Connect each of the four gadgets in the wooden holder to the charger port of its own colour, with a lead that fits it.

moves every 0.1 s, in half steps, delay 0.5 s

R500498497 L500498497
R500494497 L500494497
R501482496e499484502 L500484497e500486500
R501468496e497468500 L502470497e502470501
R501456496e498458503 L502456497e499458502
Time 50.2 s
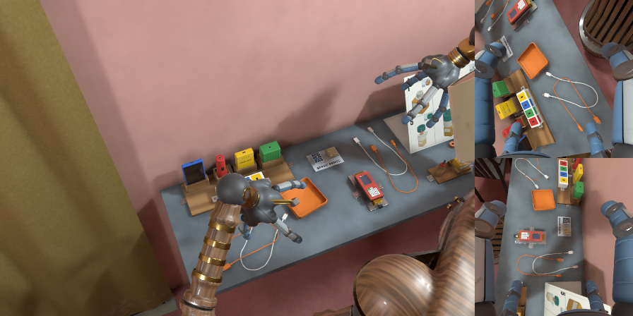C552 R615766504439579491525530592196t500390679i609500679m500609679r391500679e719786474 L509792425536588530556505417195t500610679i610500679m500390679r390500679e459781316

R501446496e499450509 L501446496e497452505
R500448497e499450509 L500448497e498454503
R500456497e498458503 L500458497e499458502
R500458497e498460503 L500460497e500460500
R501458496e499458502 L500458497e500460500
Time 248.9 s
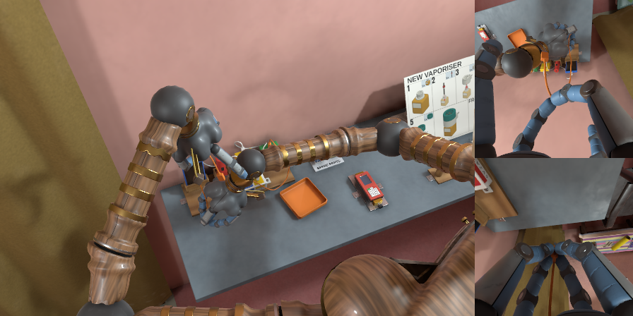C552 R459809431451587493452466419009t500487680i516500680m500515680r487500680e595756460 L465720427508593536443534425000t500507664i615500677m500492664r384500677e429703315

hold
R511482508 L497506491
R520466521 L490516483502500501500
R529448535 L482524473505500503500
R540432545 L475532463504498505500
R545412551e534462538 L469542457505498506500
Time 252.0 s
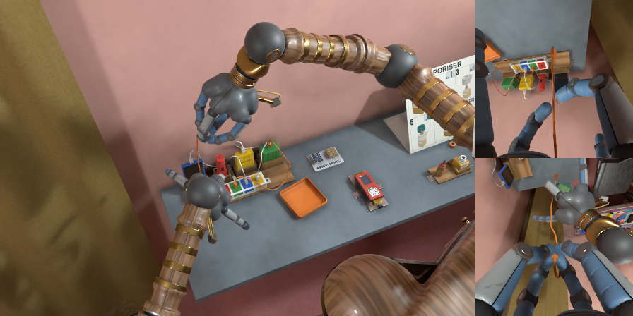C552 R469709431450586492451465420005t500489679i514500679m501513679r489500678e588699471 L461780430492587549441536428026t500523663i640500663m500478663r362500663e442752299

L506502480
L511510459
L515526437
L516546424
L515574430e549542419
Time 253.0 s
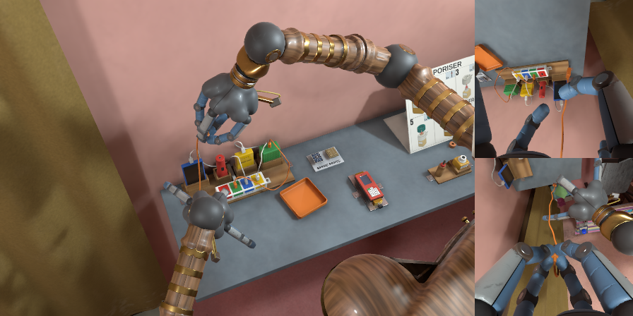C552 R469709431450586492451464420005t500489679i514500679m501513679r489500678e588699471 L463787417492586550441536428029t500525663i646500658m500476663r354500657e448758285

L506520492
hold
R504498498
hold
hold
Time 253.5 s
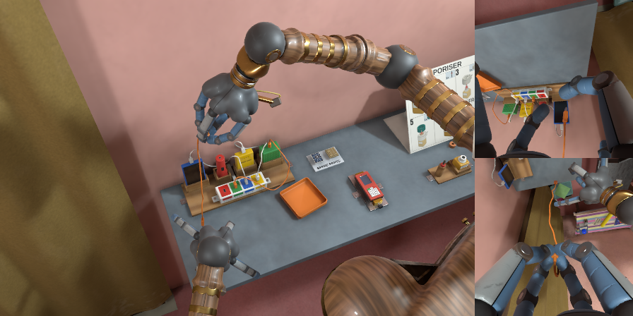C552 R469709431450586492451464420005t500489679i514500679m501513679r489500678e588699471 L464811406492586550441536428029t500525663i646500658m500476663r354500657e462768269

hold
R506498499
hold
R506498499
hold
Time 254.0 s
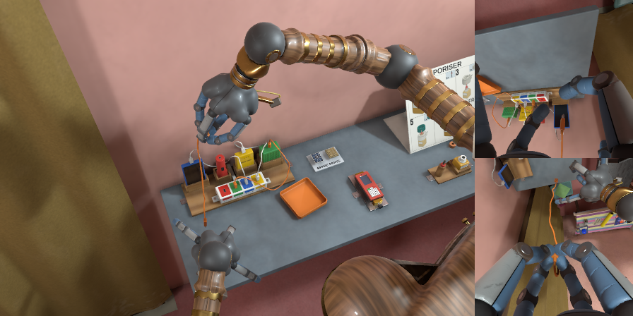C552 R469709431450586492451465420005t500489679i514500679m501513679r489500678e588699471 L465813405492587549441536428029t500525663i646500658m500476663r354500657e463769268

hold
hold
hold
Lt500507505i497500503m500493505r503500503
Lt500530516i487500510m500469516r514500511
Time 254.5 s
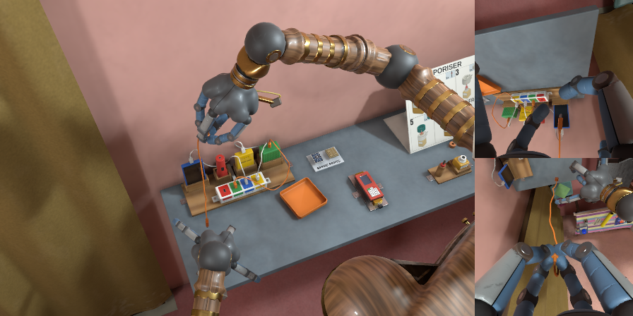C552 R469709431450586492451465420005t500489679i514500679m501513679r489500678e588699471 L465813405492587549441536428029t500525663i646500658m500476663r354500657e463769268

Lt500557519i474500517m500446518r526500517
Lt500566509i470500517m500433510r531500517
Lt500551499i477500511m500445500r523500511
Lt500528495i488500505
Lm500487497r504500502
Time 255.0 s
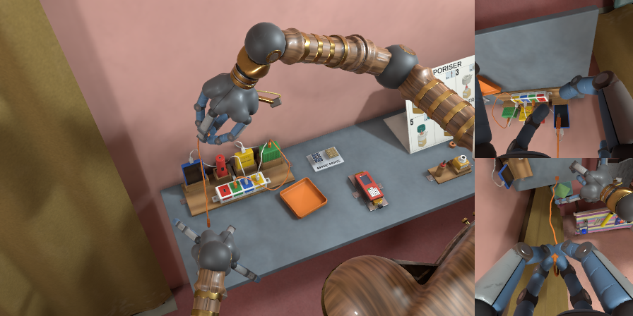C552 R469709431450586492451465420005t500489679i514500679m501513679r489500678e588699471 L465813405492587549441536428033t500526664i645500658m500474664r354500658e463769268

hold
Lt500502500m500498499
Lt500501500
hold
L503498500t500496500i497500500m500502500r503500500
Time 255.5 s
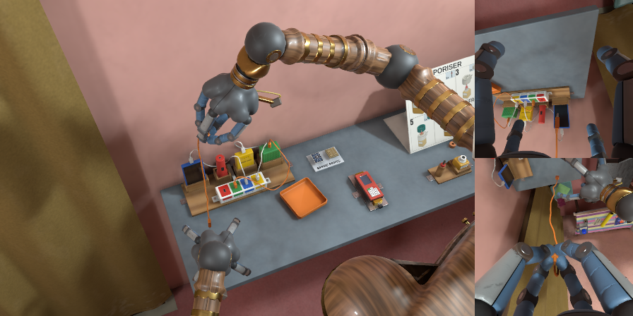C552 R469709431450586492451465420005t500489679i514500679m501513679r489500678e588699471 L465813405492587549441536428192t500606680i611500678m500395680r389500678e463769268

R503498502500494500500 L502496501t500491500i492500500m500508500r508500500
R502498504500486500500 L501496506500502500500t500488500i488500500m500512500r512500500
R499498509500474500500 L499496509t500490500i488500500m500511500r511500500
R495498511500464500500 L498494510500502500500t500493500i489500500m500511500r511500500
R493498514500456500500 L498492510500504500500t500495500i489500500m500511500r511500500
R491498513500452500500 L498492513500506500500t500495500i488500500m500511500r511500500
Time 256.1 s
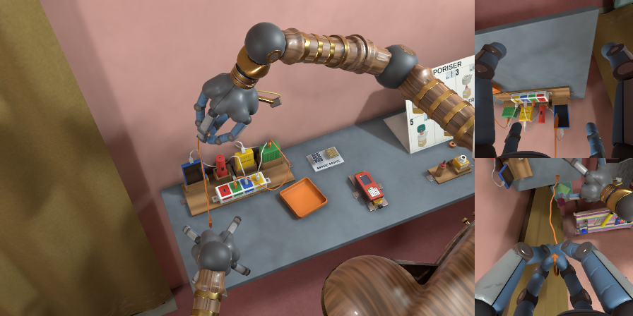C552 R469709431450586492451465420005t500489679i514500679m501513679r489500678e588699471 L465813405492587549441536428195t500609679i609500679m500391679r391500679e463769268

R489498512499454502500e477496484 L497490515500506500500t500494500i488500500m500511500r511500500
R492498509500460503500 L495490514500506500500t500492500i488500500m500511500r511500500
R495498507502470501500 L495490514502506501500t500491500i488500500m500511500r511500500
R498498503502480501500 L497490515502506501500t500491500i488500500m500511500r512500500
L497490515500508500500t500491500i488500500m500511500r512500500
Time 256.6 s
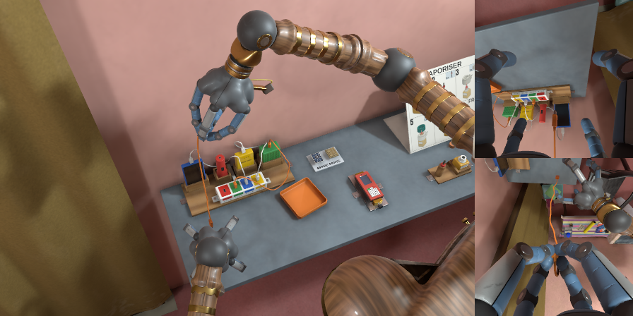C552 R467709433455587479475465410005t500489679i514500679m501513679r489500678e586701470 L464812408493587549439536429165t500594679i591500679m500409679r409500679e460768271

R504496498500498500500 L497492515500508500500t500491500i488500500m500512500r512500500
L499492516500508500500t500491500i488500500m500512500r512500500
R504498501 L499490516502508501500t500490500i488500500m500512500r512500500
L499490516502508501500t500488500i488500500m500512500r512500500
L497490515500508500500t500488500i488500500m500513500r513500500
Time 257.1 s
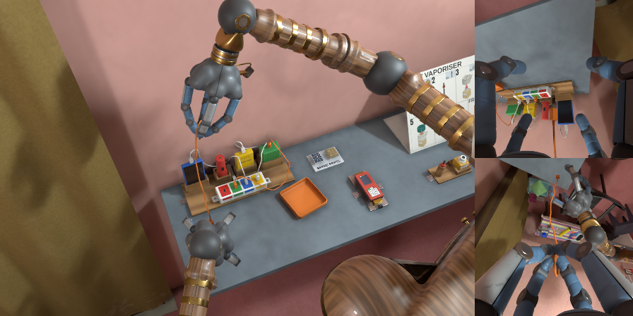C552 R464709435464586465507465407005t500489679i514500679m501513679r489500678e580700466 L462810412496587550435536433135t500581679i572500679m500426679r427500679e457765274

L499490516500508500500t500488500i488500500m500513500r513500500
L500492517500508500500t500488500i487500500m500513500r513500500
L501492516500506500500t500488500i487500500m500513500r513500500
L501490516502506501500t500488500i488500500m500513500r512500500
L502492514502506501500t500488500i494500500m500507500r506500500
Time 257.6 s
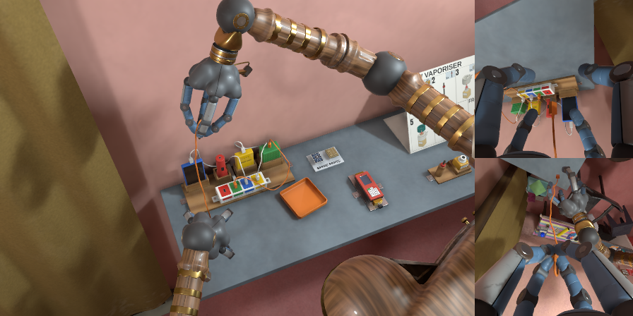C552 R464709435465586464508465407005t500489679i514500679m501513679r489500678e580700466 L461808417500587550430536438101t500565679i553500679m500444679r445500679e453763279

L502492511500506500500t500488500i496500499m500505499r505500499
L503492509t500497500i497500499m500504499r503500499
R504498498 L501494508500502500500t500498498i493500497m500508497r508500497
L503496507500502500500t500496500i499500500m500501500r501500500
L504496505t500497499i498500499m500502499r502500499
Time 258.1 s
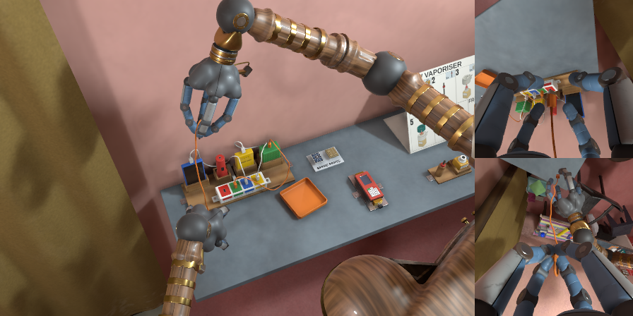C552 R464709435465586464508465407005t500489679i514500679m501513679r489500678e580700466 L460806422504587550426536443062t500545679i535500679m500464680r465500679e449760284

Lt500495499i495500498m500505498r504500498
Lt500498501i503500501m500497501r498500501
Lt500499500i500500501m499500500r501500500
Lt500501501i505500502m500495502r496500502
Lt500498500i500500501m500500501r500500501
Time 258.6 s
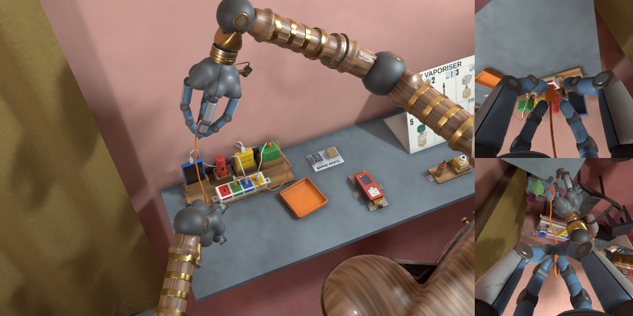C552 R464709435465586464508465407005t500489679i514500679m501513679r489500678e580700466 L460805425506587550424536446043t500535678i528500678m500472678r472500678e448758287

L506496502493500500500t500496501i496500501m500503501r503500501
L509496501484500499500t500495500
L509496504481502499500t500495500i494500500m500505500r505500500
L509496504484502499500t500495500i494500500m500506500r505500500
L506496502491500499500t500495500i494500500m500506500r505500500
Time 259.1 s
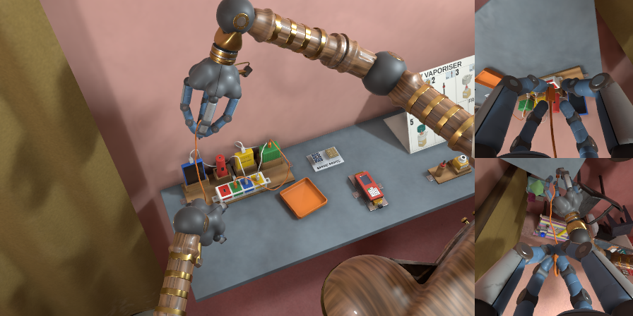C552 R464709435465586464508465407005t500489679i514500679m501513679r489500678e580700466 L460805425506587550424536446041t500532679i529500678m500471678r471500678e448758287

Lt500495500i494500500m500506500r505500500
Lt500495500i493500500m500506500r506500500
Lt500495500i493500499m500506500r506500500
Lt500495500i493500499m500506499r506500499
Lt500495500i498500499m500507499r501500499
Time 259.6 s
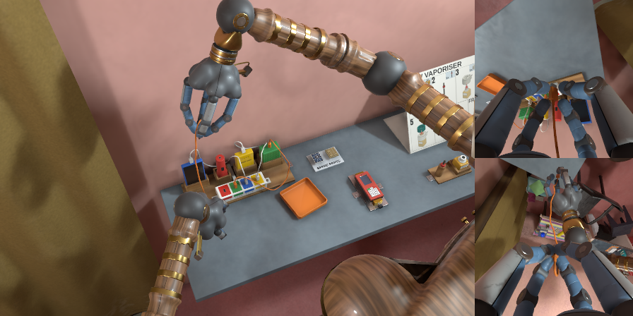C552 R464709435465586464508465407005t500489679i514500679m501513679r489500678e580700466 L461805426507592538424530443027t500524679i522500680m500477679r477500679e443753296

Lt500495500m500506500
Lt500495500m500501499
L504498498t500496497i490500495m500507495r509500496
Lt500488492i478500488m500520487r521500489
Lt500481487i469500480m500530480r530500481
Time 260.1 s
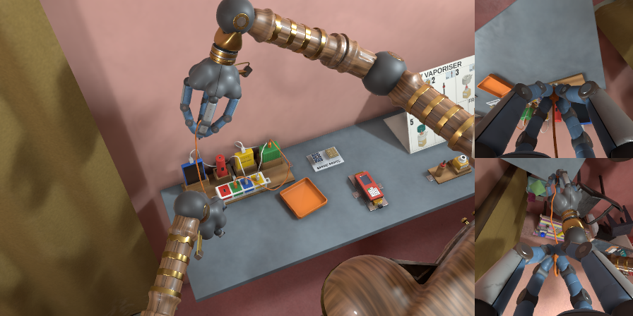C552 R464709435465586464508465407005t500489679i514500679m501513679r489500678e580700466 L461805425507592538424529442011t500516679i516500681m500486679r482500680e442753296

Lt500480486i467500477m500531478r532499478
Lt500480486
hold
hold
hold
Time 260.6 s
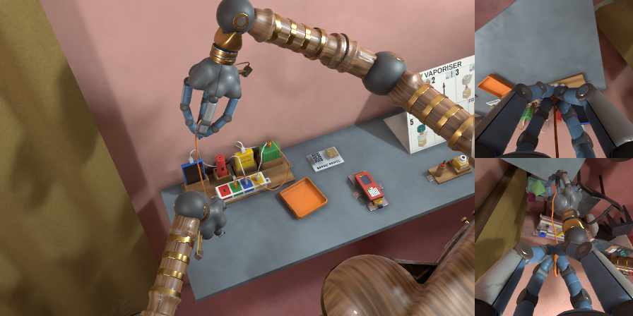C552 R464709435465586464508465407005t500489679i514500679m501513679r489500678e580700466 L461805425507592538424529442004t500512678i514500679m500489678r484501679e442753296

R514512507501504498500 L505494511499502502500
R523528519505508496500 L507488522496506502500
R536544532506514495500 L509484536493508503500
R545558541507518493500e542528527 L511480547493510503500
R553570549509522494500 L513476558493514503500
R558576550509524494500 L512474567491516503500
R558576550510524492500 L513478572491518503500
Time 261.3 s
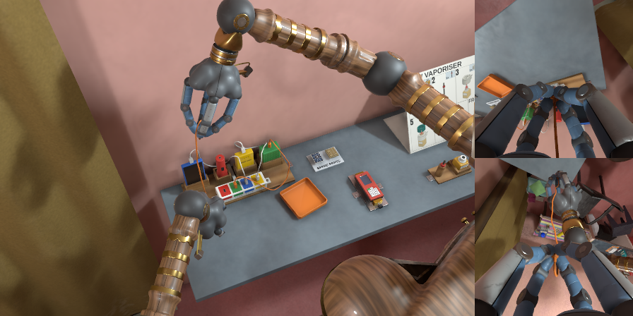C552 R465710436465587465506465407005t500489679i514500679m501513679r489500678e581701466 L461805426507592537423529443003t500512678i513500679m500490678r484501678e442752297

R558578550510526492500e557538523 L514484578492518504500e497460605
R558578550511526495500e561538521 L512496574492516504500e504466600
R558578553511526495500e561540518 L511506568493514503500e512482591
R558578553509526497500e559544514 L510514558494512501500e516492579
R557578552511526498500e556544510 L509520550497508500500
